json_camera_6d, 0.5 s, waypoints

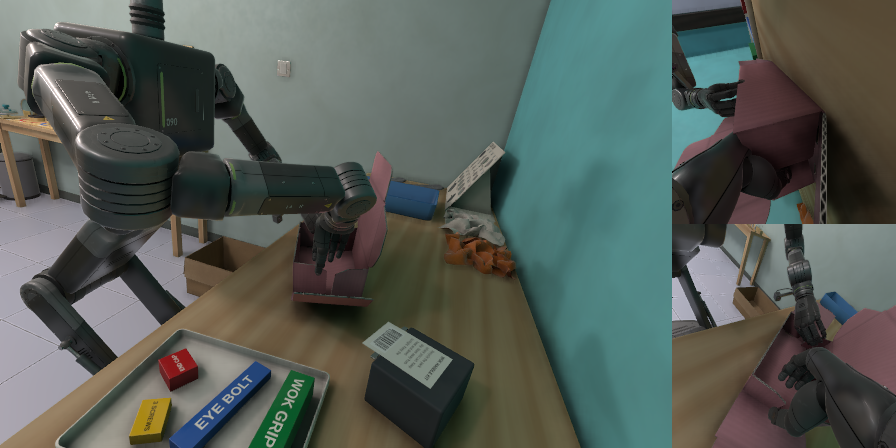R -37 81 697, -21 91 36, -5 -38 93, 37, tips 15 19 124, 22 73 125, 4 70 125, -13 74 122, -28 73 110. L 8 41 917, 81 55 21, 1 -37 93, 0, tips 12 -41 122, 17 -54 125, 4 -52 125, -12 -51 121, -27 -50 109. Base. Camera 423, 12 -92 -37
{"right": {"position": [-0.037, 0.081, 0.697], "rotation": [-0.977, -0.171, -0.127, -0.054, -0.376, 0.925], "gripper": 0.037, "thumb": [0.015, 0.019, 0.124], "index": [0.022, 0.073, 0.125], "middle": [0.004, 0.070, 0.125], "ring": [-0.013, 0.074, 0.122], "little": [-0.028, 0.073, 0.110]}, "left": {"position": [0.008, 0.041, 0.917], "rotation": [-0.584, 0.752, 0.307, 0.013, -0.369, 0.929], "gripper": 0.000, "thumb": [0.012, -0.041, 0.122], "index": [0.017, -0.054, 0.125], "middle": [0.004, -0.052, 0.125], "ring": [-0.012, -0.051, 0.121], "little": [-0.027, -0.050, 0.109]}, "base": [0.000, 0.000, 0.000]}

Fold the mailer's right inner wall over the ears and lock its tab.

{"right": {"position": [-0.013, 0.071, 0.626], "rotation": [-0.987, 0.159, 0.007, -0.066, -0.445, 0.893], "gripper": 0.052, "thumb": [0.015, 0.014, 0.124], "index": [0.021, 0.081, 0.125], "middle": [0.004, 0.081, 0.125], "ring": [-0.013, 0.080, 0.121], "little": [-0.028, 0.083, 0.109]}, "left": {"position": [0.009, 0.049, 0.923], "rotation": [-0.595, 0.744, 0.304, 0.008, -0.373, 0.928], "gripper": 0.000, "thumb": [0.020, -0.067, 0.110], "index": [0.020, -0.038, 0.118], "middle": [0.004, -0.042, 0.121], "ring": [-0.012, -0.047, 0.120], "little": [-0.028, -0.051, 0.109]}, "base": [0.000, 0.000, 0.000]}
